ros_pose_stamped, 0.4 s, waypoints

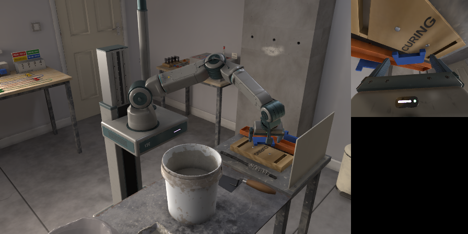R 583 267 906, -32 43 -85, -79 -61 -2, 110. Base. Camera 1146 -819 1567, -65 63 -42, 70 71 -2
pose: {position: {x: 0.5831, y: 0.2669, z: 0.9057}, orientation: {x: -0.864, y: 0.421, z: 0.246, w: 0.129}}
gripper: {position: 0.1100}
base: {forward: 0.0000, left: 0.0000, turn_left: 0.000}

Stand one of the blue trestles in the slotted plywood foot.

pose: {position: {x: 0.5831, y: 0.2673, z: 0.8971}, orientation: {x: -0.864, y: 0.420, z: 0.246, w: 0.128}}
